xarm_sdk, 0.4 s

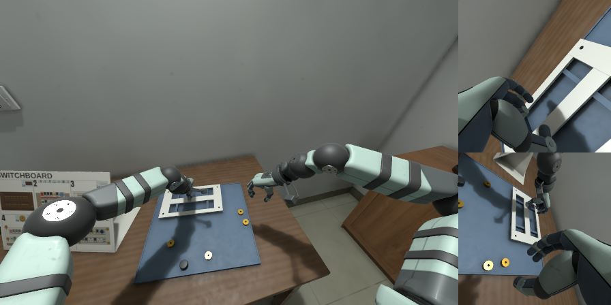R 446 -216 970, -1 0 -100, 70 71 0, 35, tips 13 15 104, 20 63 105, 5 63 105, -9 34 56. L 627 25 844, 1 0 -100, -99 13 -1, 26, tips 13 -13 91, 13 -65 91, 5 -37 63, -9 -34 56. Base. Camera 139 -25 1413, 78 -21 -59, -26 -97 0
right.set_servo_cartesian([445.8, -216.1, 969.9, -179.9, -0.5, 135.4])
right.set_gripper_position(373)
right.move_thumb(12.8, 15.4, 104.1)
right.move_index(19.6, 63.5, 105.1)
right.move_middle(4.9, 63.3, 105.4)
right.move_ring(-8.5, 33.6, 55.9)
left.set_servo_cartesian([627.4, 25.2, 844.0, -179.7, -0.1, -97.7])
left.set_gripper_position(272)
left.move_thumb(12.8, -12.7, 90.7)
left.move_index(13.3, -65.3, 91.4)
left.move_middle(5.0, -36.8, 62.7)
left.move_ring(-8.7, -34.0, 55.9)
base.move(0.0, 0.0, 0.0)

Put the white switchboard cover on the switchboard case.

right.set_servo_cartesian([445.8, -215.9, 969.8, -179.9, -0.5, 135.4])
right.set_gripper_position(374)
right.move_thumb(12.9, 15.3, 104.1)
right.move_index(19.5, 62.8, 105.5)
right.move_middle(4.9, 63.2, 105.6)
right.move_ring(-8.5, 33.6, 55.2)
left.set_servo_cartesian([627.4, 27.7, 844.2, -179.7, -0.1, -97.7])
left.move_thumb(12.9, -12.7, 90.7)
left.move_index(13.2, -65.9, 92.2)
left.move_middle(5.0, -36.8, 62.6)
left.move_ring(-8.7, -34.0, 56.0)
base.move(0.0, 0.1, 0.0)
